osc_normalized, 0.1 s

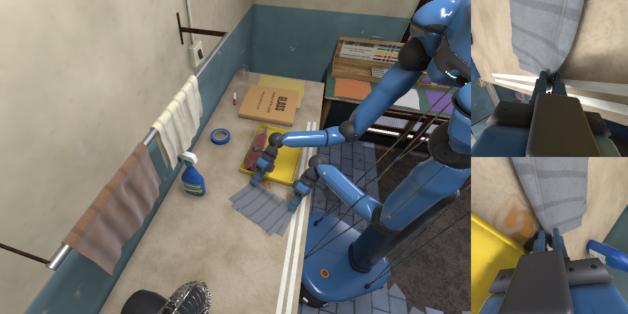R 556 19 870, 28 54 -80, 37 71 61, 16. L 371 113 870, 28 53 -80, -37 -71 -60, 16. Base. Camera 467 723 1845, 17 -64 -75, -97 -25 -1

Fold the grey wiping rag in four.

[-0.021, -0.039, 0.039, -0.035, 0.025, 0.000, 0.58, -0.016, -0.039, 0.045, -0.032, 0.026, -0.001, 0.57, 0.000, 0.000, 0.000]
